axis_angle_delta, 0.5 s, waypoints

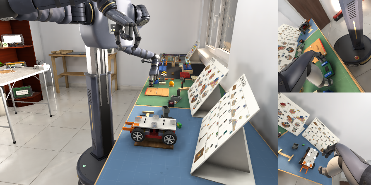R 430 -201 1142, 0 0 -100, 86 50 1, 37, tips 15 21 124, 24 73 125, 6 73 125, -10 40 66, -22 39 60. L -2 427 772, 0 0 -100, -58 82 0, 68, tips 15 -5 125, 23 -88 125, 7 -88 125, -10 -40 66, -21 -39 59. Base. Camera 996 -687 1216, -68 66 -33, 70 72 0

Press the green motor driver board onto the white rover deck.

right position: 0.0 0.0 0.0; gripper: 3.7; thumb: 0.0 0.1 0.0; index: 0.0 0.1 0.0; middle: 0.0 0.0 0.0; ring: 0.0 0.0 0.0; little: 0.0 0.0 0.0
left position: 0.0 0.0 0.0; gripper: 5.3; thumb: 0.0 -0.7 0.0; index: 0.0 0.9 0.0; middle: 0.0 0.9 0.0; ring: 0.0 0.0 0.0; little: 0.0 0.0 0.0
base: 0.0 0.0 0.0
